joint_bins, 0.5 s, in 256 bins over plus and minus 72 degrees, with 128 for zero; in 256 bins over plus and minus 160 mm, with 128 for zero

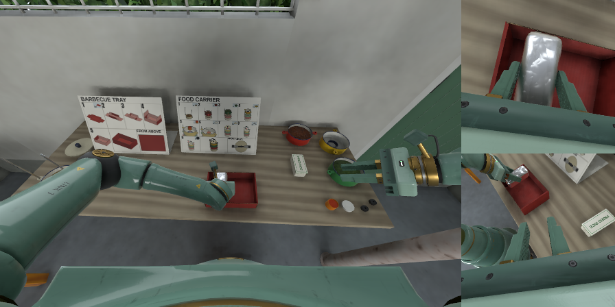R joints 61 101 -80 124 -56 43 -85, 346 -326 310, 35 69 -64, 89 -45 0, 28. L joints 66 16 -113 101 47 -91 -46, 424 42 85, 57 1 -82, -1 -100 -1, 54. Torso joints 411. Base. Head 0 52. Camera 118 0 682, 62 0 -78, 0 -100 0

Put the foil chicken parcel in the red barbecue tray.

128 128 128 128 128 128 128 65 122 125 125 116 119 138 126 122 128 128 128 128 128 128
